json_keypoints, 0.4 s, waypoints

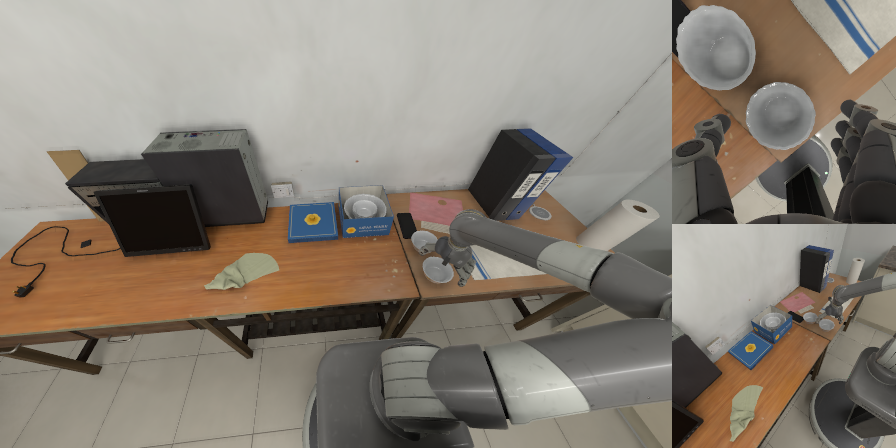R 444 -304 857, 16 -16 -97, -71 -70 0, 146, tips 0 -86 175, 30 83 178, 0 84 178, -30 84 178. Base. Head -5 48. Camera 19 149 1602, 67 -6 -74, -9 -100 0
{"arm": {"points": [425.2, -285.2, 973.7, 503.4, -245.8, 856.9, 385.4, -362.9, 856.7], "thumb": [0.0, -85.9, 175.4], "index": [30.3, 83.4, 178.3], "middle": [0.0, 83.8, 177.9], "ring": [-30.3, 83.7, 178.2]}, "base": [0.0, 0.0, 0.000], "head": [-0.089, 0.838]}

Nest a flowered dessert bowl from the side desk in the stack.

{"arm": {"points": [427.5, -283.0, 950.6, 497.7, -251.7, 833.8, 395.8, -352.7, 833.6], "thumb": [0.0, -72.9, 175.4], "index": [30.3, 71.4, 178.3], "middle": [0.0, 70.8, 177.9], "ring": [-30.3, 71.8, 178.2]}, "base": [0.2, 0.0, 0.000]}
